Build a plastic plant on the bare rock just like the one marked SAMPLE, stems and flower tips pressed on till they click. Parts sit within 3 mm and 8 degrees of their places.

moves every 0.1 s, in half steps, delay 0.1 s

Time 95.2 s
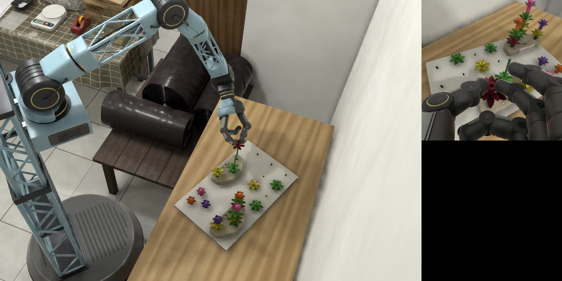C552 R542863535526555421405498468009t500483675i530532678m500515678r470475619e470726566

R500510498
R498510498
R500506500
hold
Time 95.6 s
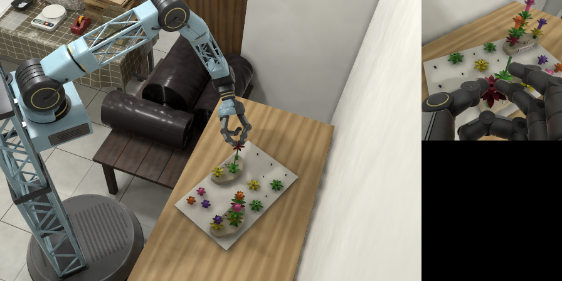C552 R542865535525555420405498469009t500483675i530532678m500515678r470475619e471728566

hold
R498516500
R500532500
R500546500
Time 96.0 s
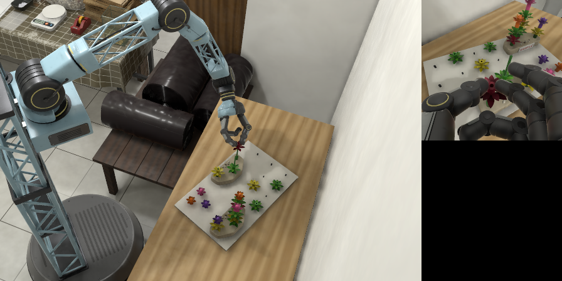C552 R542866535525555420405498469009t500483675i530532678m500515678r470475619e471729566

R500550500
R500548500500502500500
R500544502
R498534502
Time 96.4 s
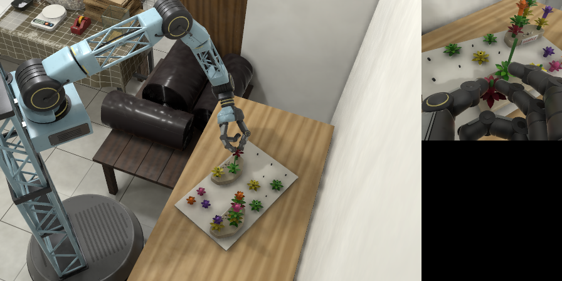C552 R542877535524555420405498470009t500483675i530532678m500515678r470475619e474738567

R498522500
hold
hold
R500500502
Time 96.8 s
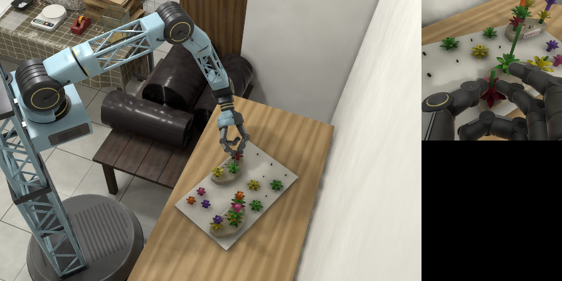C552 R542882535524555420405498470009t500483675i530532678m500515678r470475619e475743568

hold
Rt500495500m500504500
Rt500493500
Rt500494499m500504499
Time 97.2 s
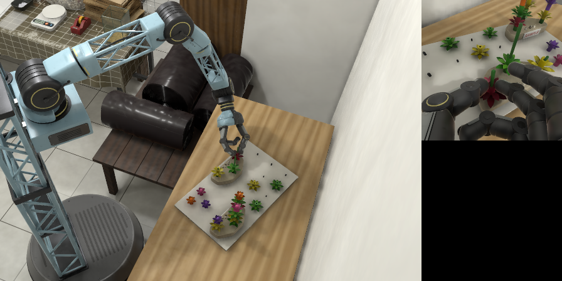C552 R542882535524555420405498470010t500482675i530532678m500515678r470475619e475743568

Rt500494499m500504500
R500500498
Rt500500501m500501501
hold
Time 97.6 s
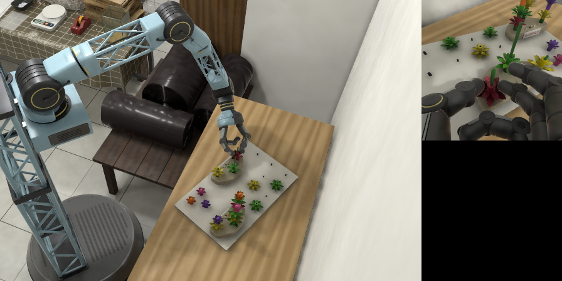C552 R542882535524555420405498470021t500476675i530532678m500520678r470475619e475743568

Rt500502501
Rt500502501
Rt500504501
Rt500505501
